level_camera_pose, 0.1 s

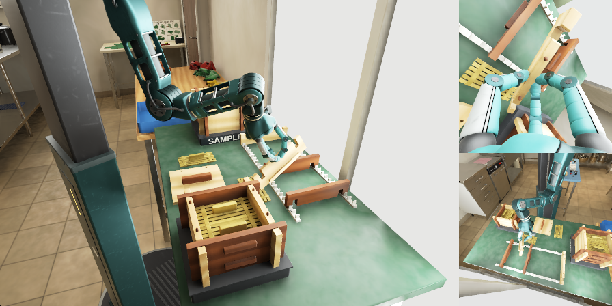R 139 436 723, 51 85 -9, 44 -36 -82, 8, tips 0 -21 152, 7 4 148, -7 4 148. Base. Camera 562, -1 50 86, 100 2 0
R535609431551585491544464418008t500500500i500500500m500500500 B500500500

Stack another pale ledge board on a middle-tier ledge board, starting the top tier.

R532605421542590489513482403000t500528485i485492490m514492490
